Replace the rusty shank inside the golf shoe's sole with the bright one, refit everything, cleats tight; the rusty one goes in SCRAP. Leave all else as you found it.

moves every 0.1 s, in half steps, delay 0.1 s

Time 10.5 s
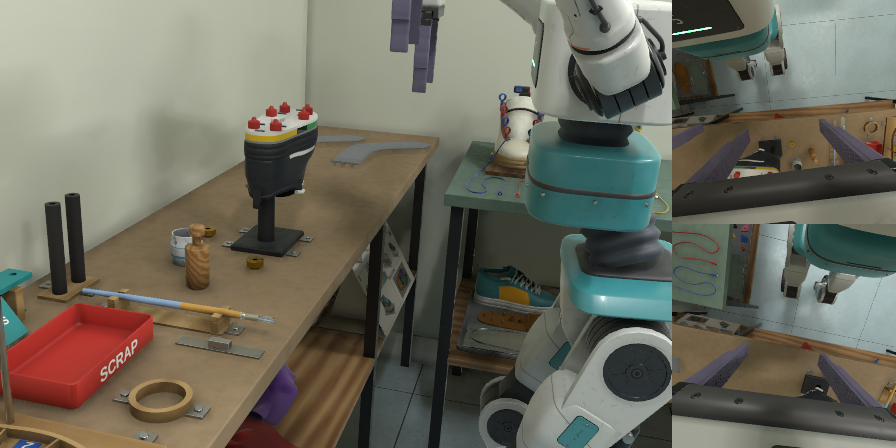C519 R541551608500600500480500402128e576498673 L525527534500600500480500402128e549473464

hold
B505500499
B517500496
B532500493
B545500490
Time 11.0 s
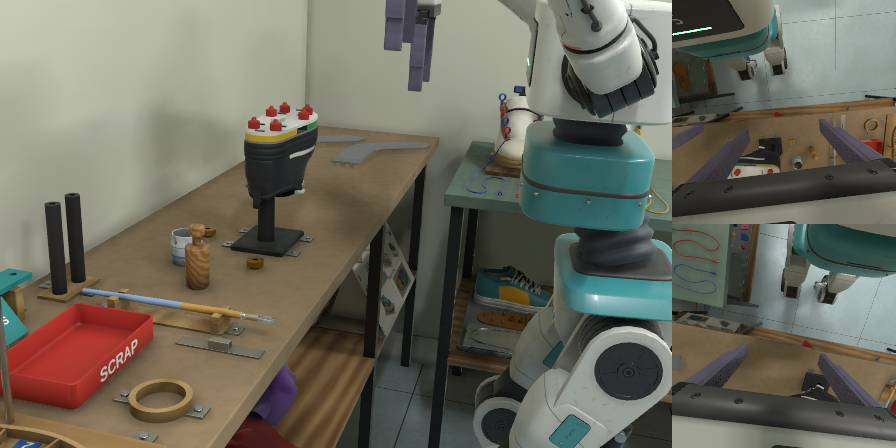C519 R538551609499600500479500402128e574498673 L521526536499600500479500402128e545473465

B553499488
B555499488
B551499489
B541500491
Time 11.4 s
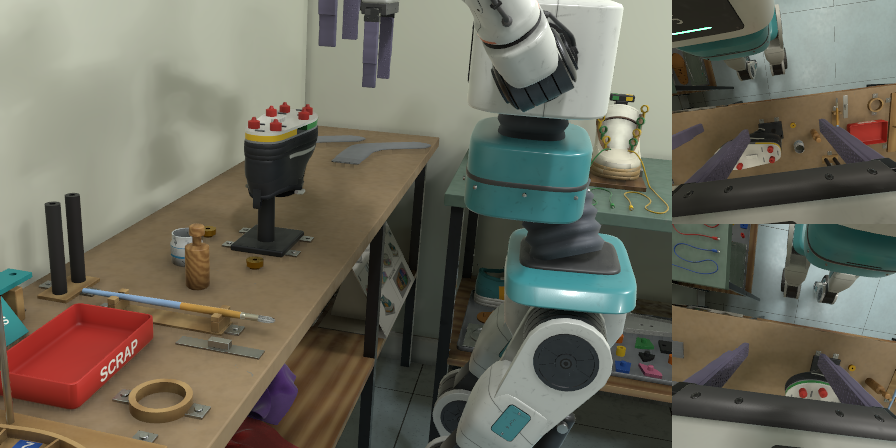C519 R517551617500600500475500403128e557498680 L498527544500600500476500403128e521473472

B528500494
B512500497
hold
hold
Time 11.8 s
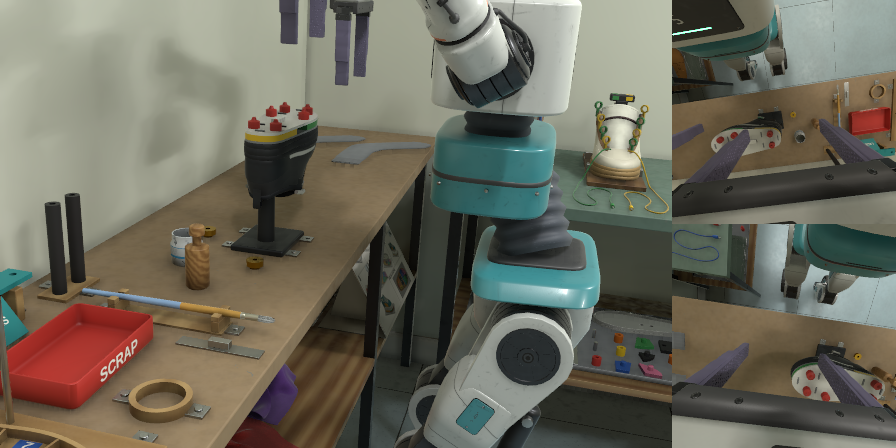C519 R507552621500600500474500403128e546498684 L487527548500600500474500403128e507473477

hold
hold
hold
hold
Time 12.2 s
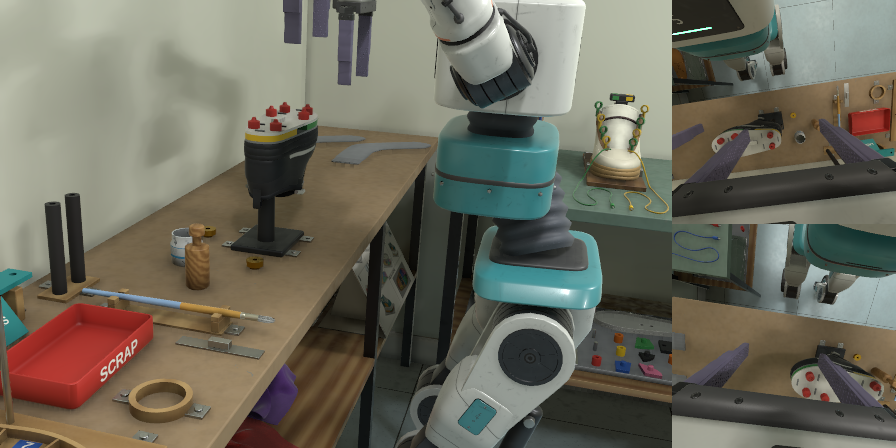C519 R508551620500600500474500403128e547498683 L488527548500600500474500403128e507473477

L486500473500518500460
L466502442500538500460
L452506416500556500460
R499500496500504500460 L445508404500568500500e496554437
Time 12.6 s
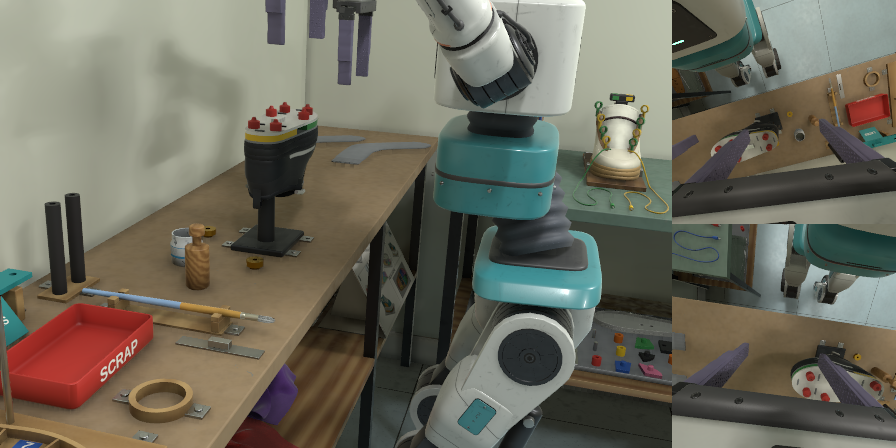C519 R508551621500600500474500403128e547498684 L483527540500600500456500410126e506477472

R493500487500530500460 L444514398498574500460e502556438
R484500473500562500460 L444520396498580500460e503560442
R475500461500588500500 L442532396498584502460e504562446
R471500455500606500500 L444544400498588502460e505562452
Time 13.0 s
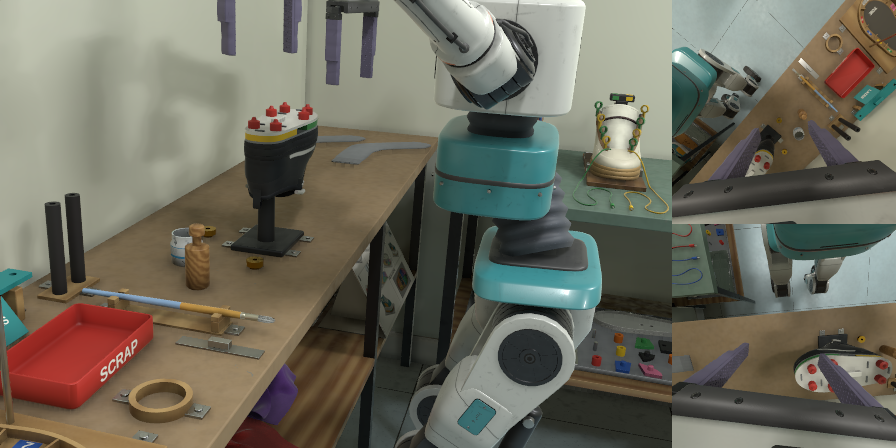C519 R506551616500600500445500417120e545495681 L471531518501600501414501449088e506490459

R469498452500614500460 L452562415498592500460e509560457
R469498452500614500460 L462574433498588500500e510556463
R469500452498614502460 L476572458498570502500e510542473
R471500451498614502460 L490556482498546502460e508530482
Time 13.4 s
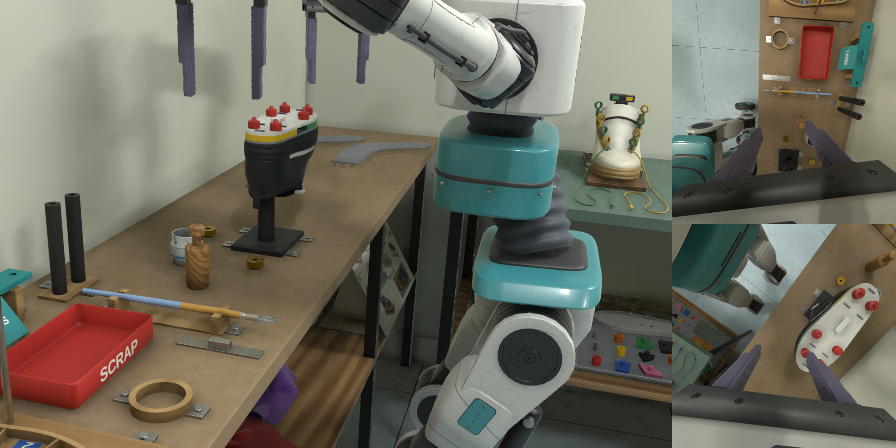C519 R499551606500600501401500486073e539487670 L462545501501600500401501511069e507503449

R471498451498614500467 L497530497500524502472
R469498452500616500500
R471500451500616500500e491462434 L498500500500500500500
R471500451500614502500e497462431
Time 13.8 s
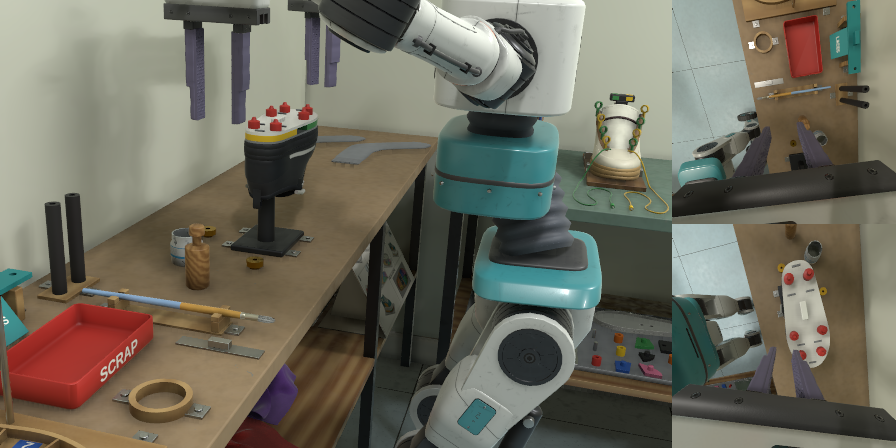C519 R492551595501600500426500567030e536479658 L461550500500600500404500527040e508508446

R469498452500614502500e497468431
R469498452500616502500e496474429
R469500452500616502500e498478427
R471500451500614502500e499484424
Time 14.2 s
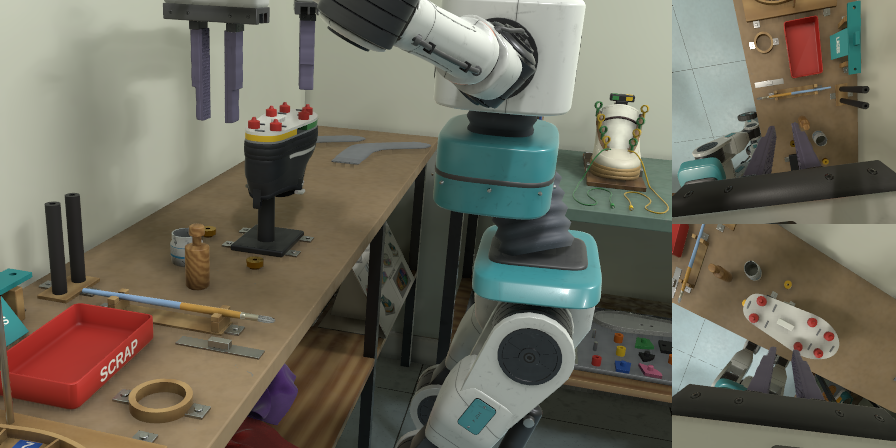C519 R486551585500600500503500600030e534472642 L461550500500600500404500526030e508507446

R470498449498614502500e501488424
R471498451498614500500e499492422
R469500454500612500500e490506437
R471500455500606502500e477520454
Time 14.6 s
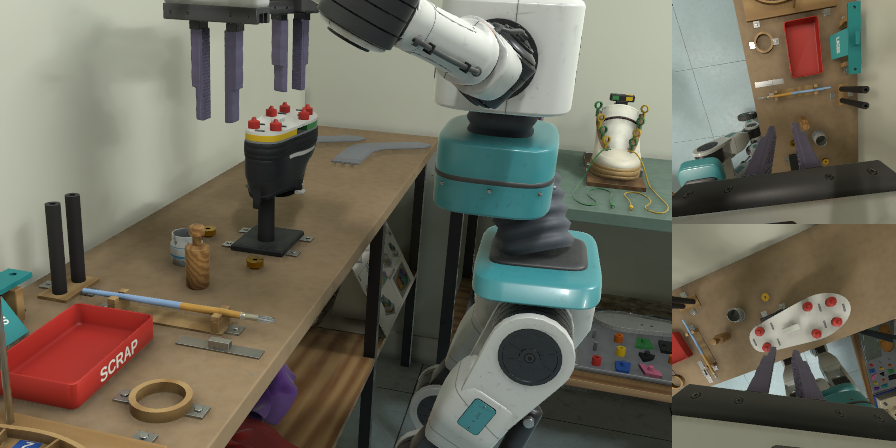C519 R479551574501600500578500563030e534469625 L461550500500600500404500526030e508507446

R477500462500588502500e475524473 L500502500
R484500473500564500500e480520482
R491500486500536500500
hold
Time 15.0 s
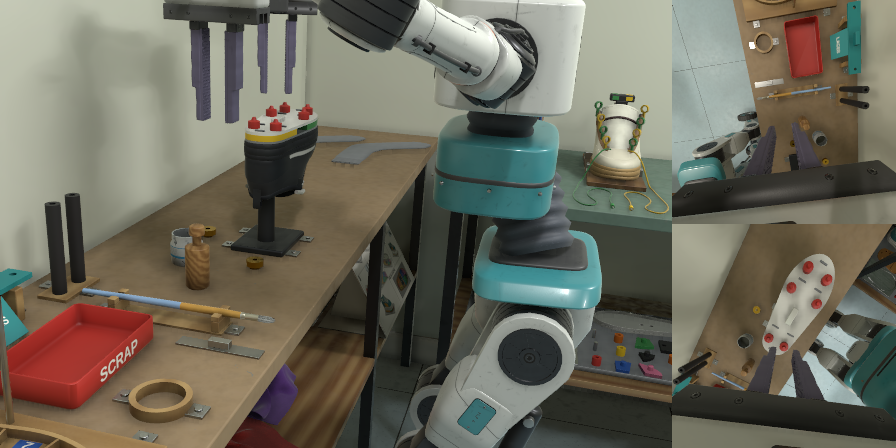C519 R475551567500600500600499509030e529474617 L461550500500600500404500526030e508507446

hold
hold
hold
R502536502500522500500e489510513
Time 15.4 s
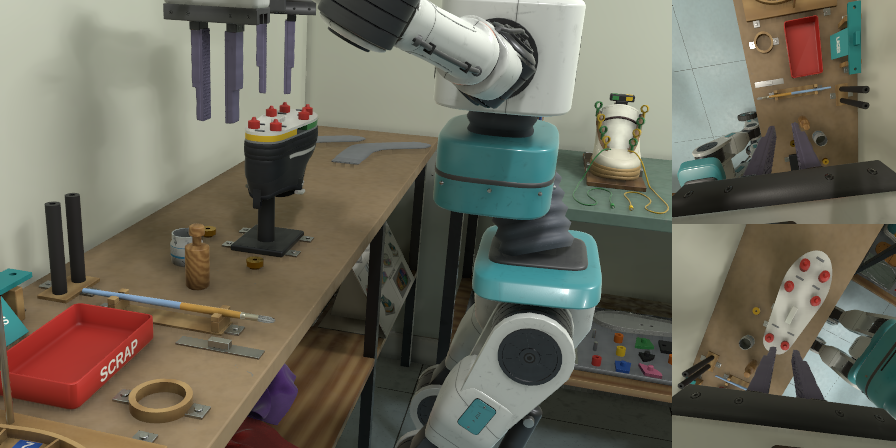C519 R474551566500600500600500507030e529474616 L461550500500600500404500526030e508507446

R505570503500540500500e482516512
R502574502500532500500
R502558500500516500471
R502532500
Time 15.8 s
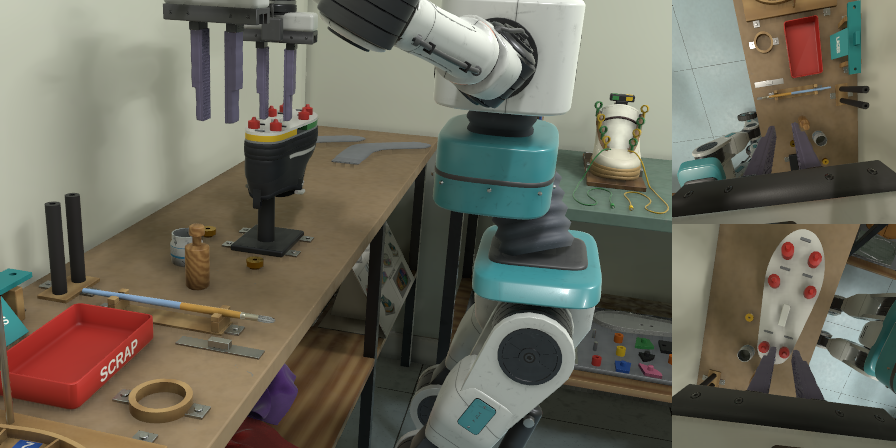C519 R475563567500600500599500486030e527477618 L461550500500600500404500526030e508507446

hold
hold
hold
hold
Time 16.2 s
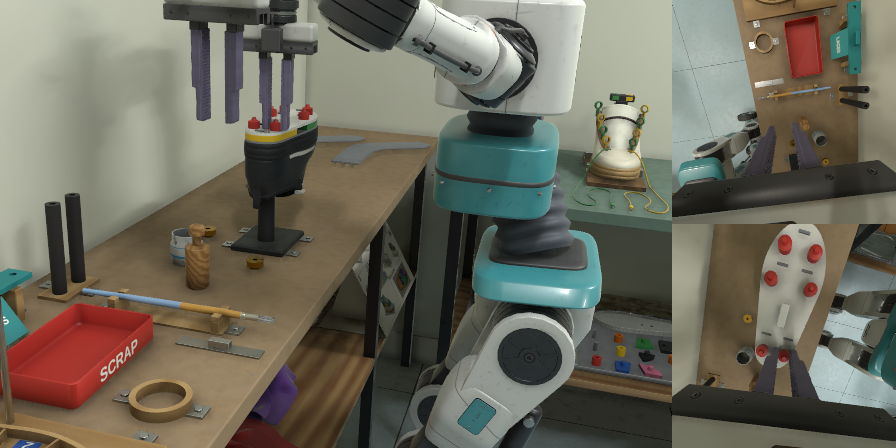C519 R475566567500600500599500485020e526478617 L461550500500600500404500526030e508507446

R500500500500492500500
R500500500500450500500
R500500500500406500500
R502500500500384498500
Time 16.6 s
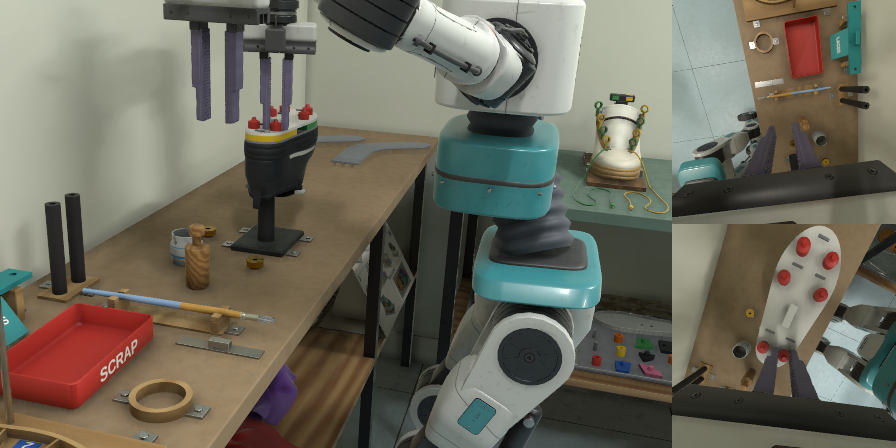C519 R475566567500600501599500511020e525478619 L461550499500600500404500526030e508507446

R502500500500380498500
R502500500500380498500
R502500500500382498500
R502500502500382498500
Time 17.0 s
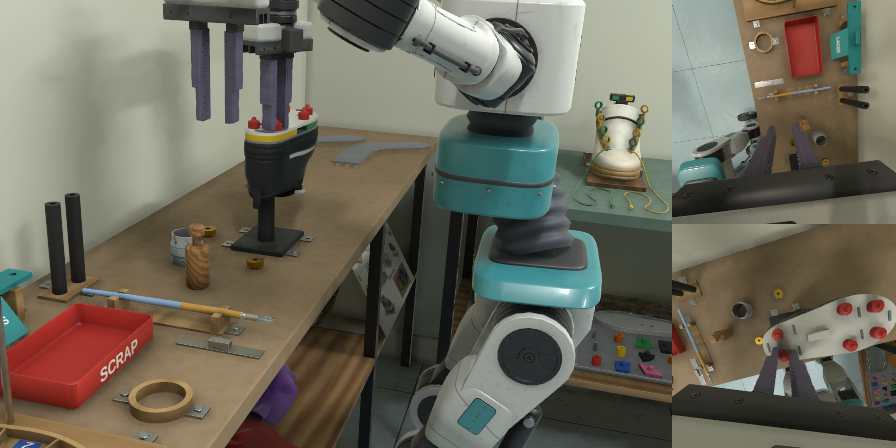C519 R475566566499600500554500584020e520484624 L461550500500600500404500526030e508507446

R502500502500380498500
R504500501500380498500e489522513
R504500501500382498500
R504500501500380498500
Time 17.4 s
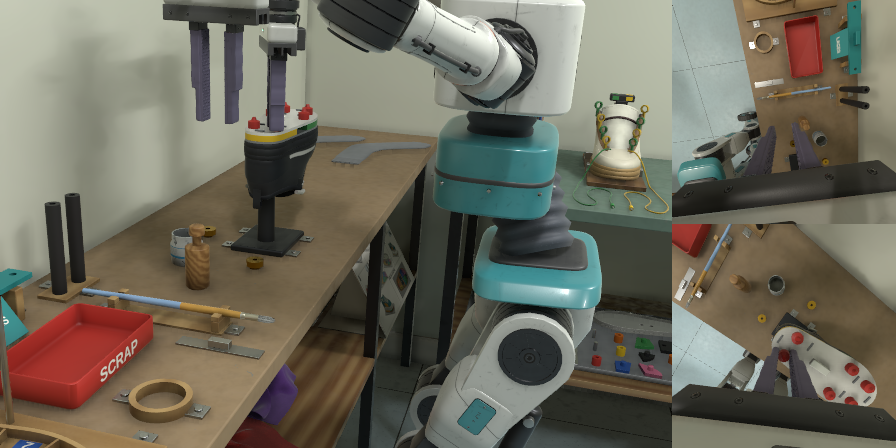C519 R475566566499600500468500595020e517490628 L461551499500600500404500526030e508508446

R502500502502380498500
R502500502502382498500
R503500503500382498500
R503500503500380498500
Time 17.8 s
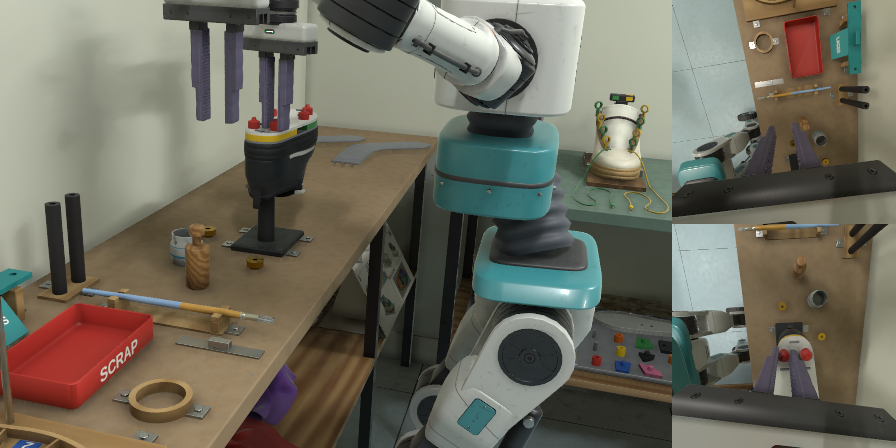C519 R475566566500600500406500534020e514496630 L461550499500600500404500526030e508508446

R503500503500380498500e493516504
R503500503502382500500
R502500502502382500500
R500500502502380498500
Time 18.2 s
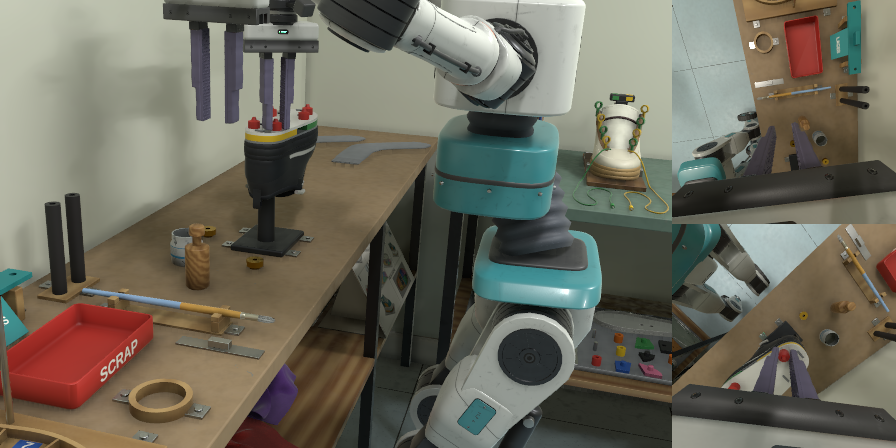C519 R475566566499600500415499448020e512500632 L461550499500600500404500526030e508507446

R500500502502380498500
R500500502500380500500
R500500502500388500510
R500500502500430500500
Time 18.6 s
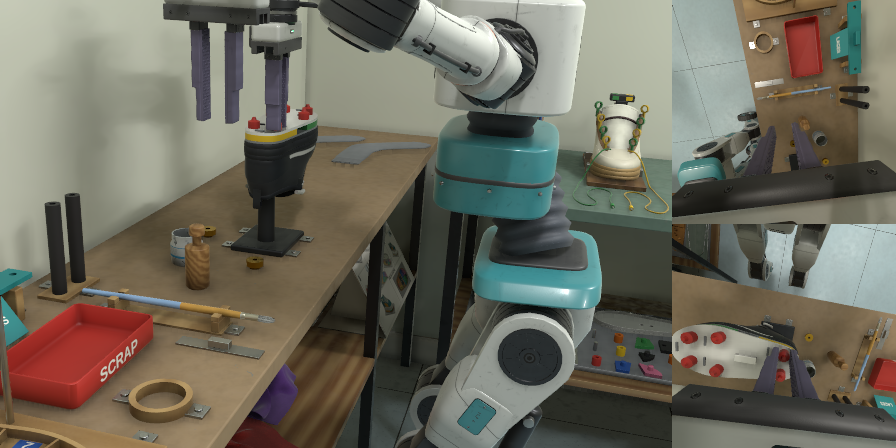C519 R475566566500600500487500401020e511505632 L461550499500600500404500526030e508508446

hold
hold
R500500500500508500500
R500500498500550500500
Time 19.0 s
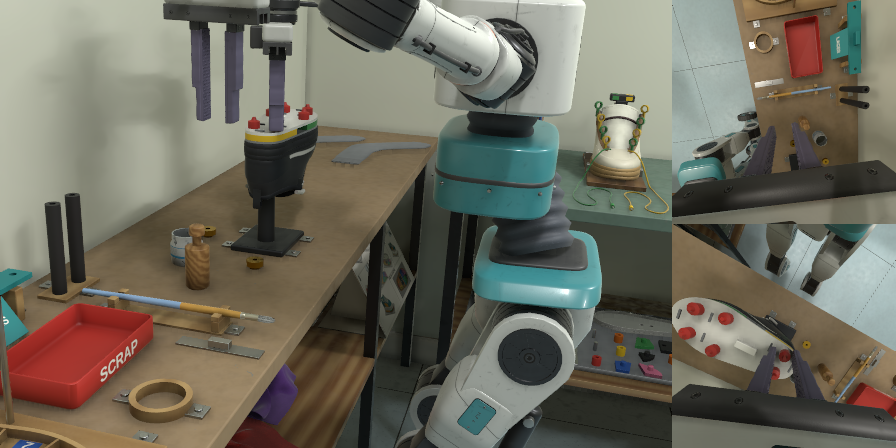C519 R475566567500600500507500400030e510506633 L461550500500600500404500526030e508508446

R500500498500596500500e505480495
R500500500500616500500
R502500500500618500500
R500500500500618500500
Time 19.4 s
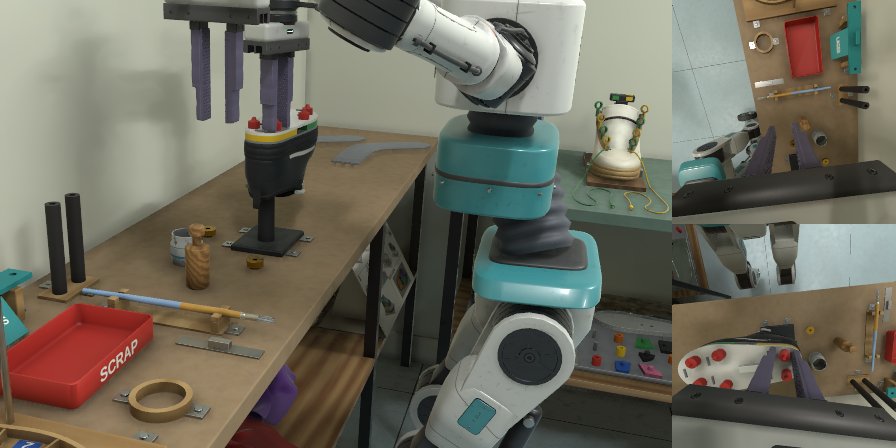C519 R475566567500600500442500419030e511503632 L461550499500600500404500526030e508507446

R500500500500620500500
R500500500500620500500e509476496
R500500500500620500500
R498500500500620500500
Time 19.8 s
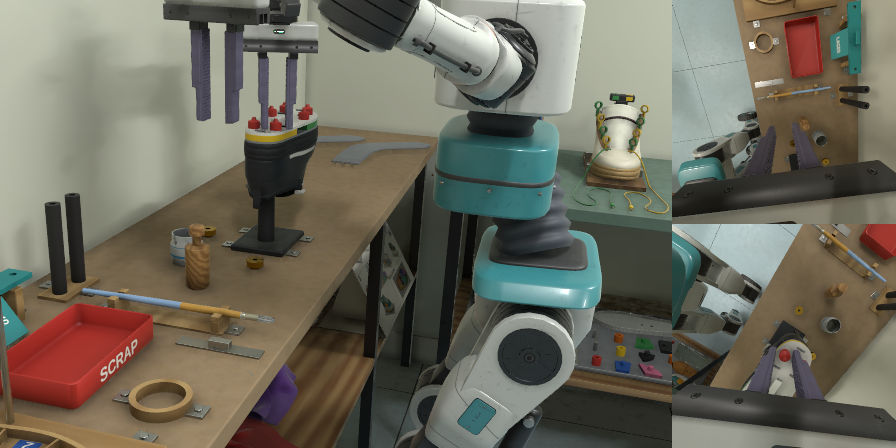C519 R475566567500600500400500495030e513499631 L461550500500600500404500526030e508507446

R500500500500618500500
R500500500500618500500
R500500500500620500500e514472491
R500500500500620502500
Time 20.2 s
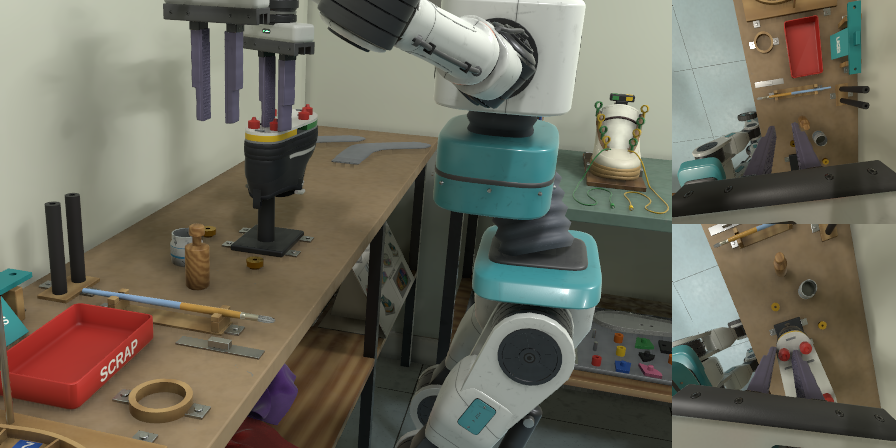C519 R475566567501600500434500575030e515494630 L461550500500600500404500526030e508507446

R500498500500620502500
R502500502500618500500
R500500500500618500500
R500500500500620500500
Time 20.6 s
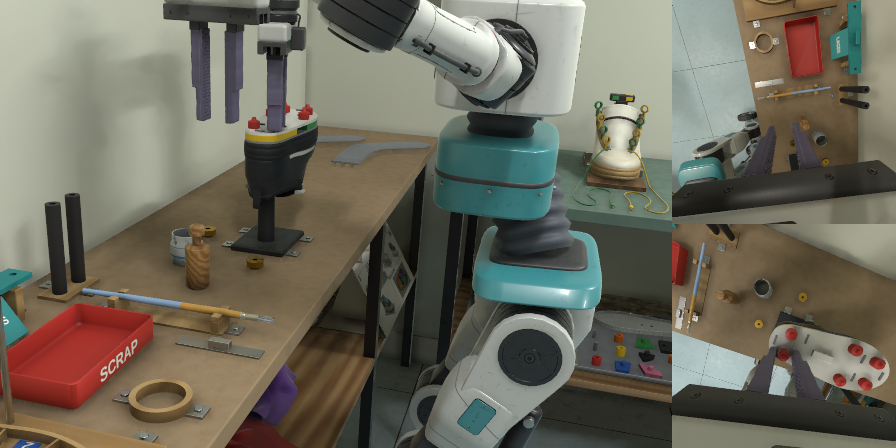C519 R475566567500600500517500599030e518488628 L461550500500600500404500526030e508508446

R500500500500620500500e520470479
R500500500500618500500
R500500500500618500500
R498500500500620500500
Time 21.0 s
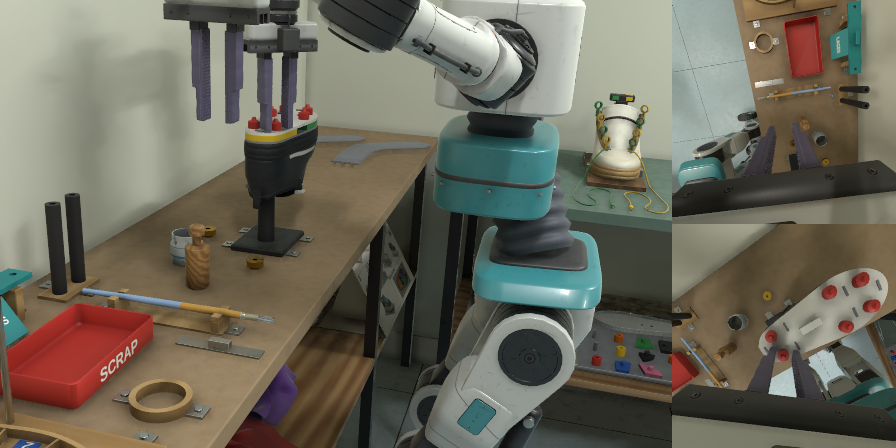C519 R475566567500600500588500548030e522482623 L461550499500600500404500526030e508508446

R500500500502612500500
R500500500500570500500
R500500500500524500500
hold
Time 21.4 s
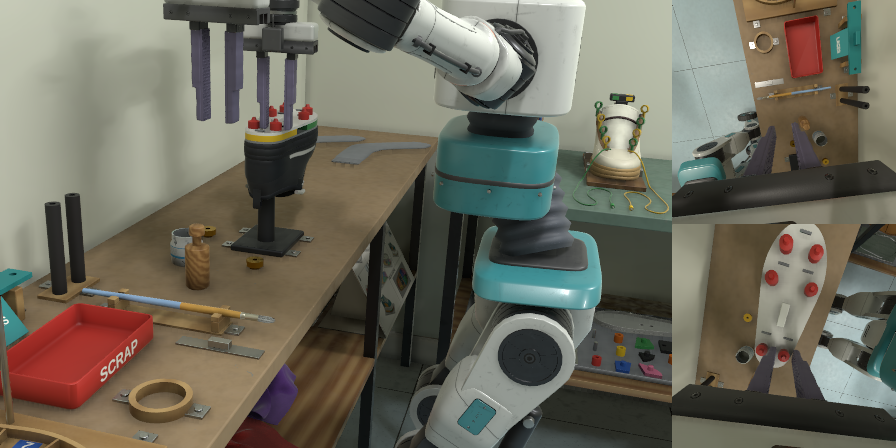C519 R475566566500600500599500485030e525478619 L461550499500600500404500526030e508508446

hold
R500500500500498500470
hold
R500500500500500500500
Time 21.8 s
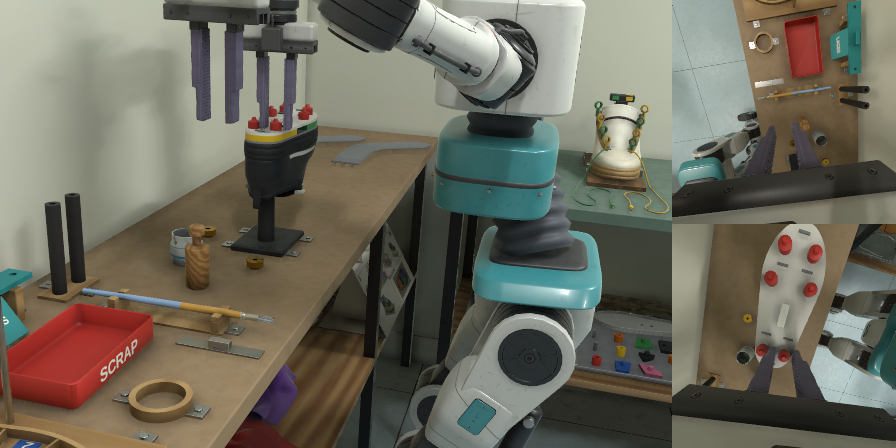C519 R475566567500600500599500485029e525478619 L461550499500600500404500526030e508508446

hold
R500500500500492500500
R500500500500450500500
R500500500500406500500
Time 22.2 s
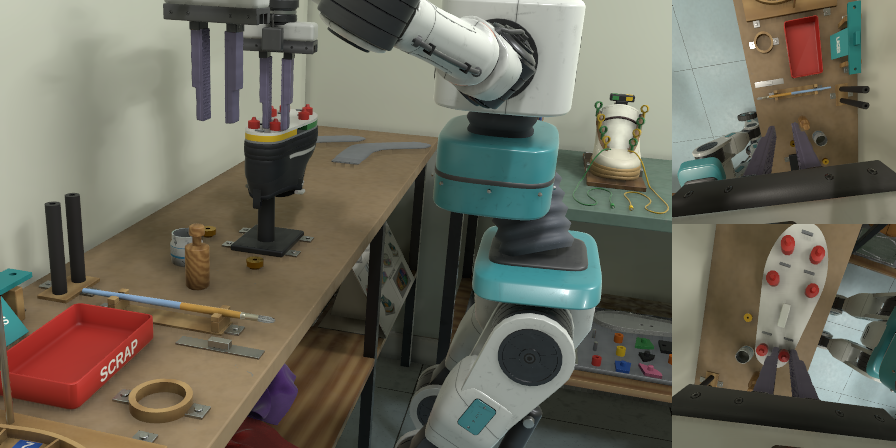C519 R475566567500600500600500492020e525478619 L461550499500600500404500526030e508508446

R502500500500386500500
R502500500500382498500
R502500500500380498500
R502500500500380498500e486522518
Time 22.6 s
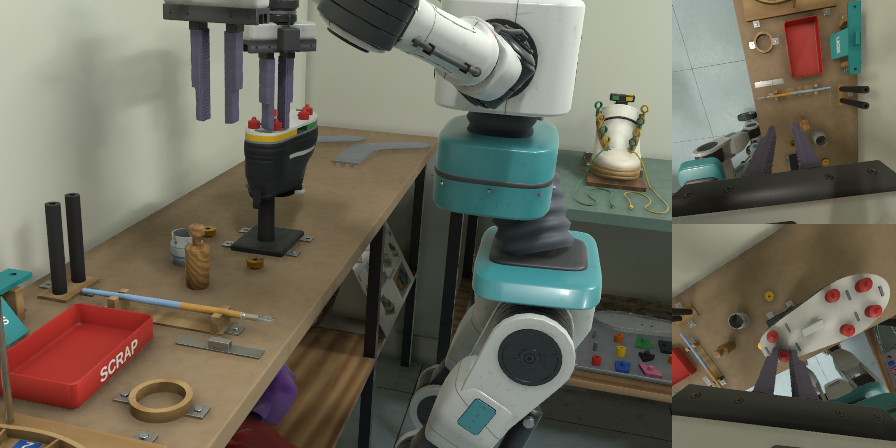C519 R475566567500600500572500570020e521483624 L461550500500600500404500526030e508508446

R502500500500380498500
R504500501500380498500
R504500501500382498500
R504500501500382498500
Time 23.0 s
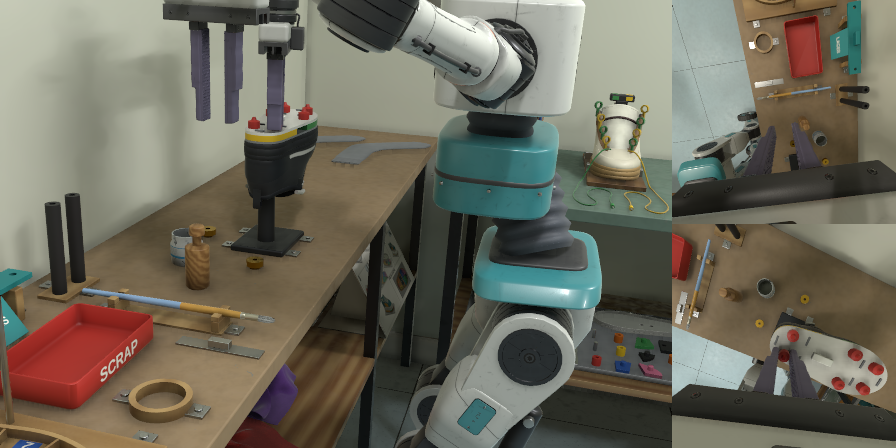C519 R475566566500600500490500599020e518489628 L461551499500600500404500526030e508508446

R504500501500380498500
R504500501502380498500
R503500503502380498500e491520506
R503500503500380498500
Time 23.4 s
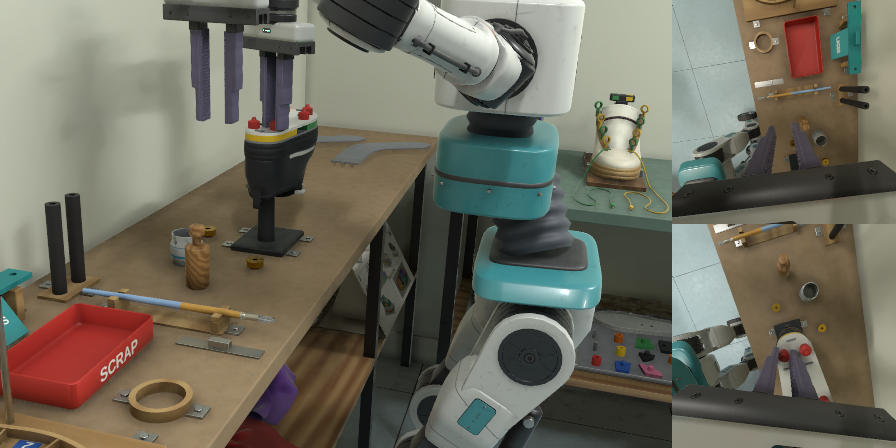C519 R475566566500600500416500554020e514495630 L461550499500600500404500526030e508508446

R503500503500382498500
R503500503500382498500
R503500503500380500500
R501500504500380500500
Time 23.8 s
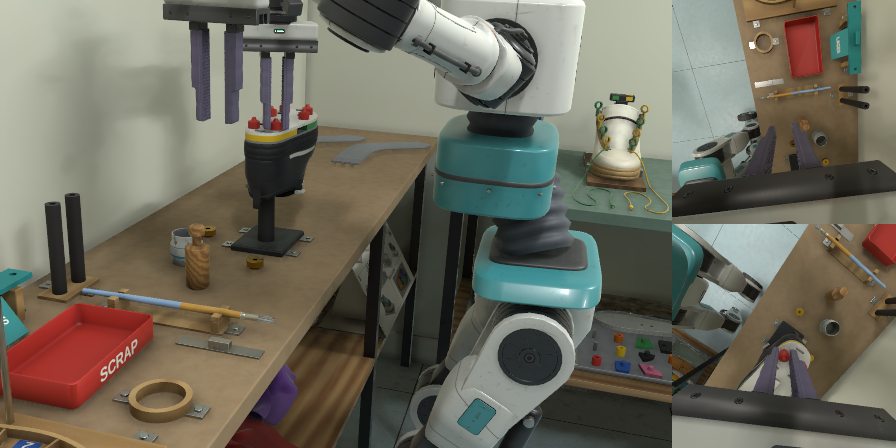C519 R475566566500600500405500468020e512500632 L461550499500600500404500526030e508507446

R500500502502380500500e496514501
R500500502502382500500
R500500502500382500500
R500500502500388500510
